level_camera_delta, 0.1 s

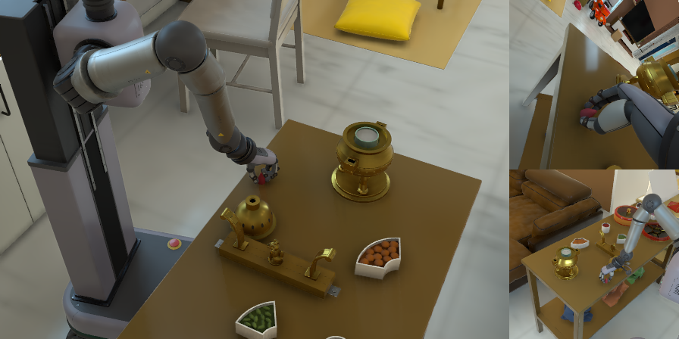R 5 1056 1090, 0 100 0, 90 0 44, 14, tips 13 24 105, 20 51 106, 5 51 105, -8 34 56. Base. Camera 1071, -1 69 73, 100 1 0

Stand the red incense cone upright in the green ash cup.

R501487500500500500486t500507498i500497499m500500499r500500498 B500500500
